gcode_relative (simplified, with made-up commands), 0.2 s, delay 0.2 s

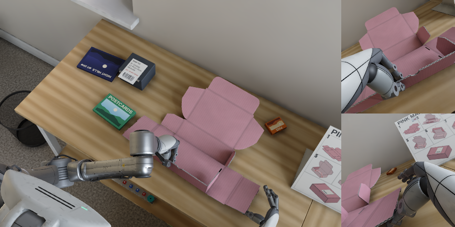R 555 -324 49, 48 76 -43, 87 -46 17, 104, tips 9 -10 133, 24 112 135, 6 112 135, -11 113 132. L 505 -7 100, -16 -20 -97, -99 9 14, 0, tips 16 -36 133, 24 -48 134, 7 -49 132, -11 -49 130. Base. Camera 57 -236 1323, 44 24 -87, 52 -86 3

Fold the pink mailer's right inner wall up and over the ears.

T1 G91 G1 X10.8 Y18.3 Z16.8 A2.5 B5.9 C0.7 S103.7
T2 G91 G1 X-9.4 Y0.7 Z-19.1 A-0.6 B-6.1 C0.2 S0.0
